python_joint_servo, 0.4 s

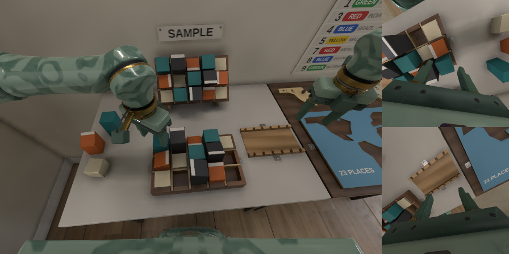R joints 126 70 -119 115 -115 99 -152, 441 -357 180, 0 0 -100, -27 -96 0, 62. L joints 97 34 -90 123 -129 109 24, 395 103 155, 0 0 -100, 50 86 0, 61. Torso joints 265. Base. Camera 169 -1 528, 57 0 -82, -1 -100 0
right.servo_j([2.203, 1.229, -2.078, 2.011, -2.005, 1.720, -2.655])
right.gripper.move(0.062)
left.servo_j([1.692, 0.592, -1.568, 2.148, -2.248, 1.906, 0.415])
left.gripper.move(0.061)
torso.move(0.265)
base.move(0.000, 0.000, 0.000)

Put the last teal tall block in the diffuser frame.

right.servo_j([2.203, 1.228, -2.078, 2.012, -2.005, 1.721, -2.654])
left.servo_j([1.767, 0.832, -1.689, 2.020, -2.162, 1.763, -0.326])
